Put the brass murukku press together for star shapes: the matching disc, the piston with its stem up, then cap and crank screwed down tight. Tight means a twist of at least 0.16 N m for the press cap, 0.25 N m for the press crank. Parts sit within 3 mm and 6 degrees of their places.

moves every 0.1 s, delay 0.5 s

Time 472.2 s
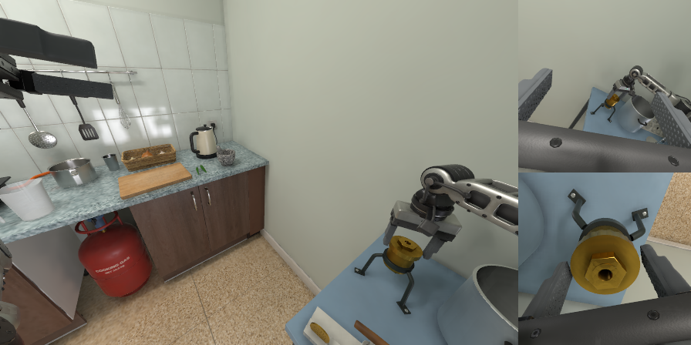C528 R600601329500600500405500531076e608545257 L456500309583517554556471422110e391559289

hold
hold
hold
R500500500500500500495
hold
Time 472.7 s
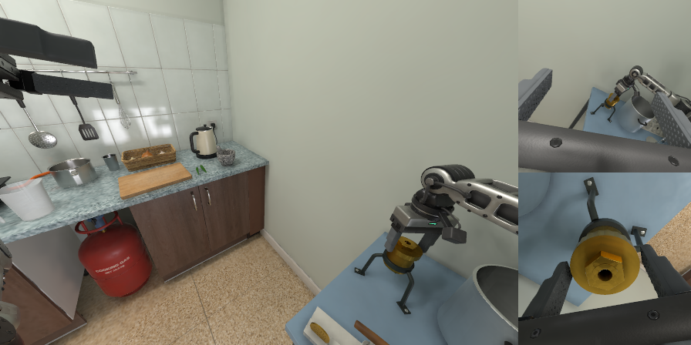C528 R600601329500600500400500504068e608544257 L456500309583517554556471422110e391559289

hold
R500500500500522500500
R500500500500545500500
R500500500500554500500
R500500500500554500500
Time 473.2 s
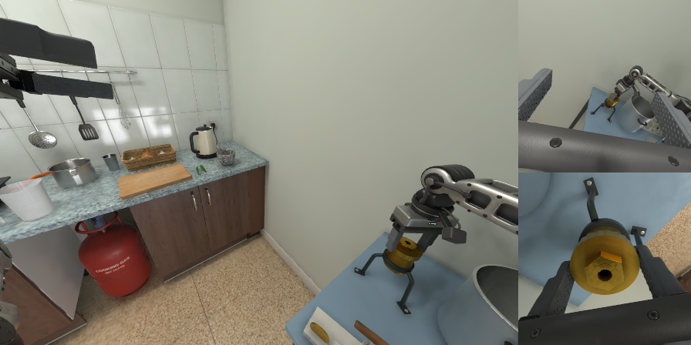C528 R600601329500600500400500504068e609545257 L456500309583517554556471422110e391559289

R500500500500554500500
R501500500500554500500
R501500500500554500500
R501500500500554500500
R501500500500554500500
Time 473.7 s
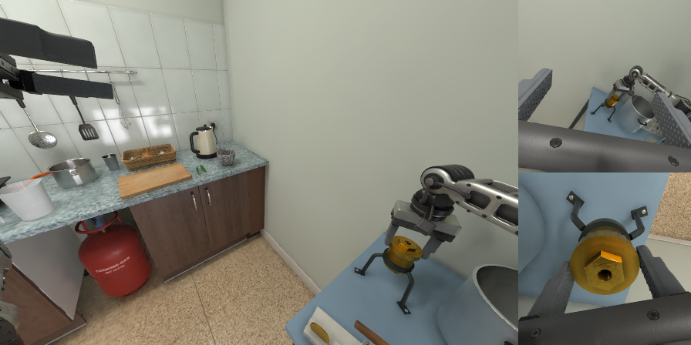C528 R600601329500600500427500569068e608545257 L456500309583517554556471422110e391559289

R501500500500554500500
R501500500500554500500
R501500500500552500500
R501500499500545500500
R501500499500537500500
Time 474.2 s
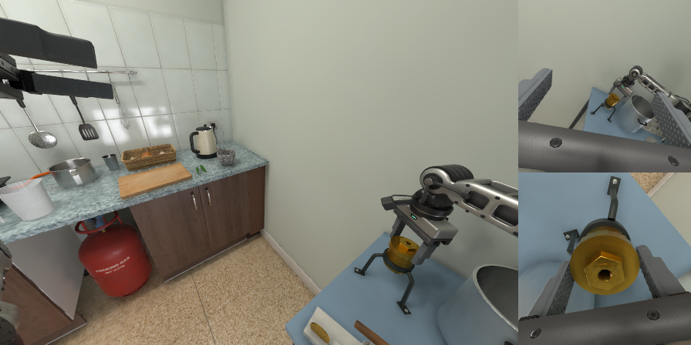C528 R600602329500600500518500598068e608546257 L456500309583517554556471422110e391559289

R500500499500533500500
R500500499500530500500
R500500499500519500500
R500500500500509500506
R500500500500503500505
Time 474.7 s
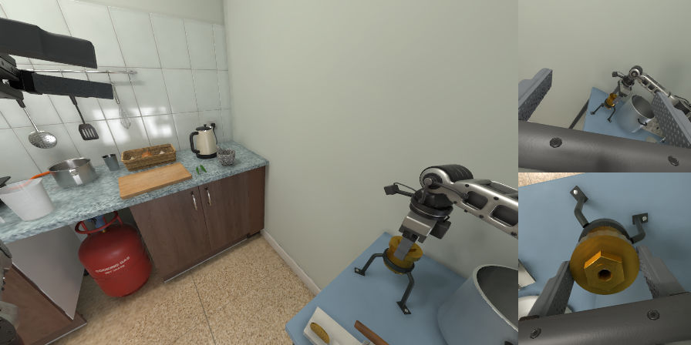C528 R600602329500600500584500555068e608547257 L456500309583517554556471422110e391559289

hold
hold
hold
R500500501501502500512
hold
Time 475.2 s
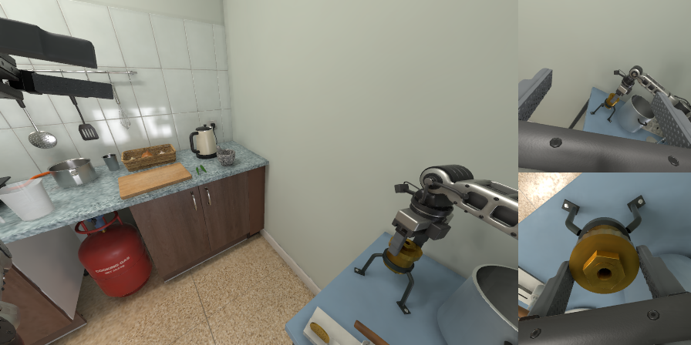C528 R600602329500600500597500525068e608547257 L456500309583517554556471422110e391559289

R500500500500501500500
hold
R500494500
R500483500
R497472496502499501500
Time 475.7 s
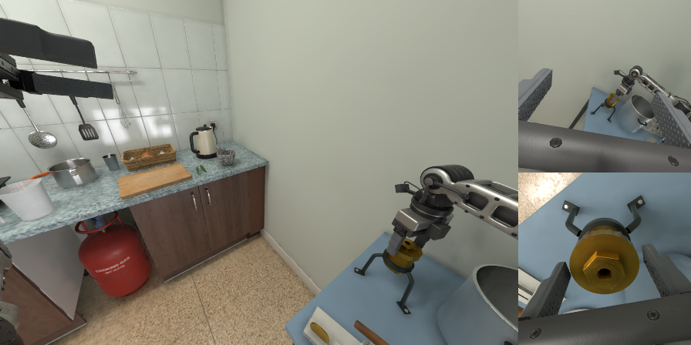C528 R600602329500600500597500524080e608547257 L456500309583517554556471422110e391559289

R492465489505496503500
R487468480508493505500
R481480471511491506500
R477492465512490508464
R475498463512489508500
